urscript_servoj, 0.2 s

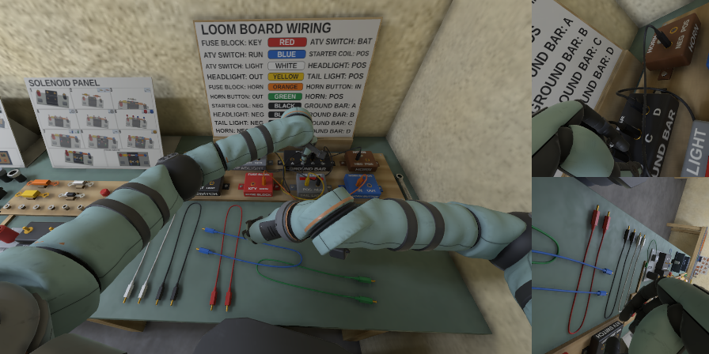R joints 70 30 -66 128 67 -76 -14, 347 91 146, 71 26 -66, -54 80 -27, 12, tips 14 22 90, 14 57 91, 6 36 63. L joints 71 21 -54 62 61 -74 56, 644 25 68, 2 5 -100, -95 31 0, 8, tips 13 -25 104, 13 -54 105, 5 -37 63. Torso joints 279. Base. Head 14 43. Camera 121 21 545, 64 18 -74, 24 -97 -2
servoj([1.2204, 0.5232, -1.1563, 2.2390, 1.1678, -1.3296, -0.2437]) # right
rq_move(217) # right
set_thumb([0.014, 0.022, 0.090]) # right
set_index([0.014, 0.057, 0.091]) # right
set_middle([0.006, 0.036, 0.063]) # right
servoj([1.2474, 0.3640, -0.9426, 1.0866, 1.0688, -1.2962, 0.9748]) # left
rq_move(230) # left
set_thumb([0.013, -0.025, 0.104]) # left
set_index([0.013, -0.054, 0.105]) # left
set_middle([0.005, -0.037, 0.063]) # left
set_torso([0.279])
set_base([0.000, 0.000, 0.0000])
set_head([0.2427, 0.7510])

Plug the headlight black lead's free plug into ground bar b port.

servoj([1.2207, 0.5232, -1.1563, 2.2412, 1.1673, -1.3314, -0.2413]) # right
set_middle([0.005, 0.037, 0.063]) # right
servoj([1.2418, 0.3691, -0.9440, 1.1068, 1.0683, -1.3065, 0.9882]) # left
rq_move(232) # left
set_index([0.013, -0.053, 0.105]) # left
set_middle([0.004, -0.036, 0.063]) # left
set_base([0.000, 0.000, -0.0004])
